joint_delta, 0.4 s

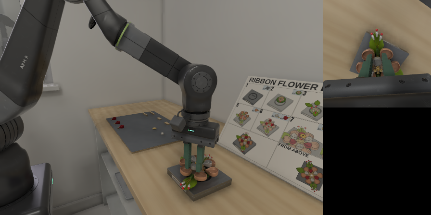R joints 22 41 81 0 58 127, 524 -253 66, 0 0 -100, -53 85 0, 20. Torso joints 384. Base. Camera 247 -601 346, 45 85 -27, 88 -47 -1

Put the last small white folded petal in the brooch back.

R500502502500495500498 B500500500
